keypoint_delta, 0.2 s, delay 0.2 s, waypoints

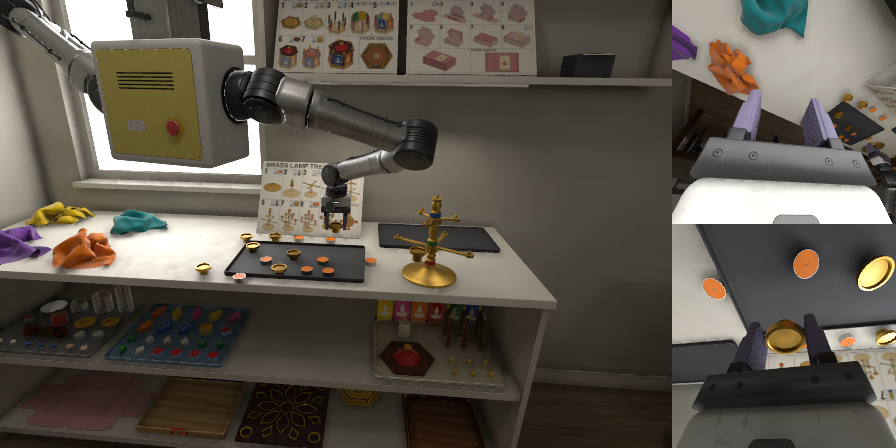R 5 439 1182, 0 100 1, -100 0 1, 47. L -737 188 1406, 0 100 0, 95 0 31, 52. Base. Camera 570, 0 35 94, 100 -1 0

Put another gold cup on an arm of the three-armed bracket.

R583447441495499501506500496 L500500500500500500500500500 B500500500
